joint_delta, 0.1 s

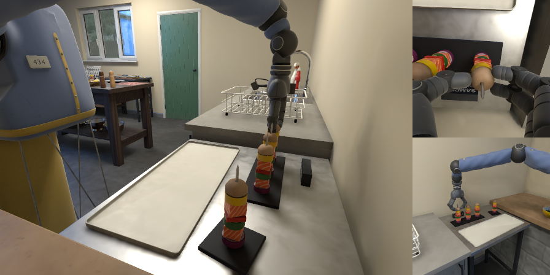R joints 108 0 -123 58 -71 33 65, 964 54 125, 0 0 -100, 13 99 0, 28, tips 0 -26 157, 15 24 160, -15 25 160. Torso joints 657. Camera 917 -664 340, -24 91 -34, 97 25 1

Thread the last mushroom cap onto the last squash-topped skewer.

R499501500501501500500498t500500499i500499500m500499500
